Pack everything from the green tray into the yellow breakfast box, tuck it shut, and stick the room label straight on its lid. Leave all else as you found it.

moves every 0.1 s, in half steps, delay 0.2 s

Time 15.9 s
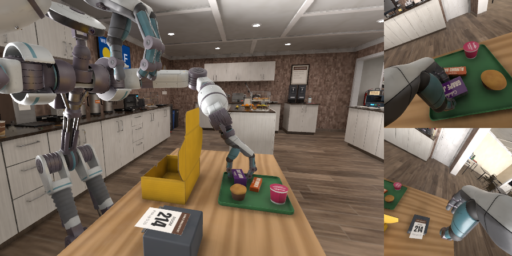C510 R470487349499600500586501450057t521519653i530597655m506597654e354488324 L548584442482597482402483504046t521478653i530412655m506411654e506477555

hold
L498478501
L498450501
L499418498e494458517
L496402500e493448516
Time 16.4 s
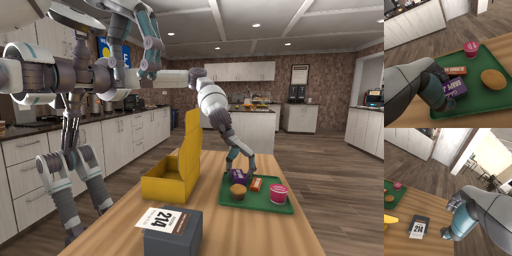C510 R470487349499600500586501450057t521519653i530597655m506597654e354488324 L548582442482597482402483503046t521478653i530412655m506411654e506476556

L492384498500502500500e490442522
L486374499e488442526
L481366500501502502500e487444524
L474366499501504502500e486446523
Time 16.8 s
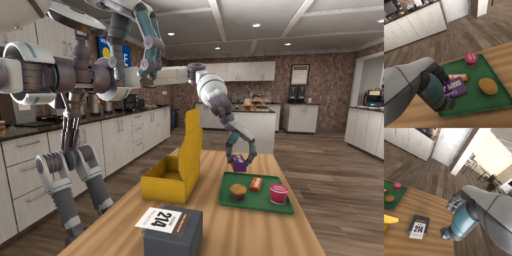C510 R470487349499600500586501450057t521519653i530597655m506597654e354488324 L546561442483597481402483504046t521478653i530412655m506411654e504465561

L467368499e484442519
L461368498500504500500e482442517
L451370497500506500500e483446515
L441380496501506502500e481450516
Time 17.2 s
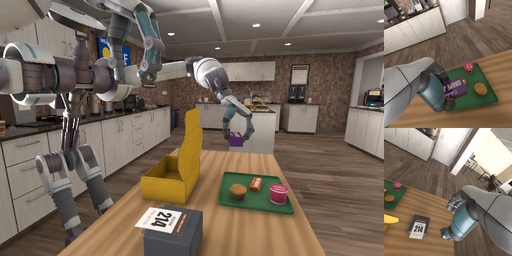C510 R470487349499600500587501450057t521519653i530597655m506597654e354488324 L541535442482597482402483506046t521478653i530412655m506411654e501453566

L431384494501506502500e481448511
L422390495e481450511
L411398495501504502500e482454509
L399408495501506502500e481452507
